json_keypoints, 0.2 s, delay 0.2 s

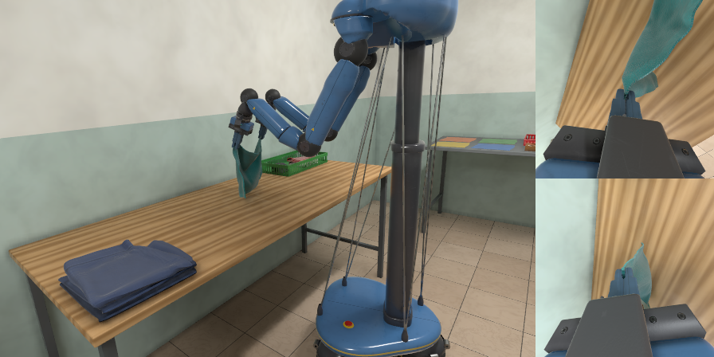R 586 -144 286, 41 -20 -89, -91 -9 -40, 4. L 585 149 287, 41 -9 -91, -91 -4 -40, 5. Base. Camera -91 1417 505, 37 -89 -26, -93 -37 -5
{"right": {"points": [537.0, -119.7, 393.0, 596.9, -142.9, 290.9, 575.0, -145.0, 281.4]}, "left": {"points": [536.8, 160.5, 395.7, 573.8, 148.7, 281.4, 597.1, 149.7, 291.7]}, "base": [0.0, 0.0, 0.000]}

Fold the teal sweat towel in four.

{"right": {"points": [536.2, -123.0, 390.4, 596.7, -146.1, 288.5, 572.5, -148.4, 278.1]}, "left": {"points": [535.8, 162.8, 393.1, 571.6, 151.4, 278.3, 596.4, 152.4, 289.1]}}
